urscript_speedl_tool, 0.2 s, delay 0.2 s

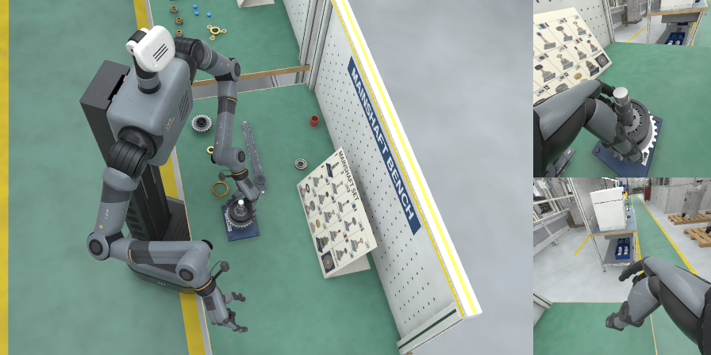R 14 1519 378, 67 74 6, 0 8 -100, 48, tips 17 2 124, 28 90 125, 6 44 75, -13 40 66. L 12 1821 861, -25 89 -38, -88 -5 48, 71, tips 17 13 122, 29 -105 124, 6 -44 74, -13 -40 66. Base. Camera 1922, 5 87 48, 100 -6 0

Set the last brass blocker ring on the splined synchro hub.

speedl(in_tool([0.000, 0.000, 0.000, 0.00, 0.00, 0.00]), a=5) # right
rq_move(127) # right
set_thumb([0.000, 0.000, 0.000]) # right
set_index([0.000, 0.000, 0.000]) # right
set_middle([0.000, 0.000, 0.000]) # right
set_ring([0.000, 0.000, 0.000]) # right
speedl(in_tool([0.013, 0.000, -0.058, 0.00, 0.00, 0.00]), a=5) # left
rq_move(65) # left
set_thumb([0.000, 0.000, 0.000]) # left
set_index([0.000, 0.000, 0.000]) # left
set_middle([0.000, 0.000, 0.000]) # left
set_ring([0.000, 0.000, 0.000]) # left
set_base([0.000, 0.000, 0.00])
